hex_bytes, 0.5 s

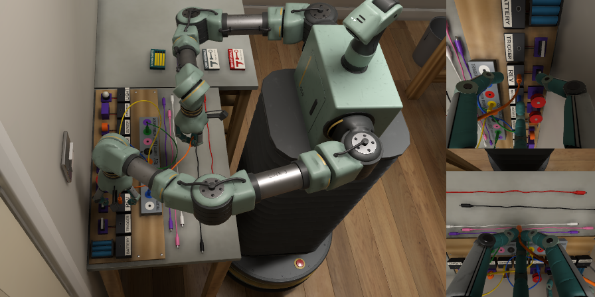R 47 1145 727, 7 100 -1, -40 2 -92, 0, tips 0 -12 147, 5 5 146, -4 4 145. L -155 1196 557, -1 100 0, -80 -1 -59, 64, tips 0 38 147, 36 -20 147, -35 -21 146. Base. Camera 1297, 10 85 52, 99 -12 0

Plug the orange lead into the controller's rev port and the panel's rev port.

800800800800800800FFF80080080080080080080080080080B82F76C8008008008C6800800800800800800800800800800800800
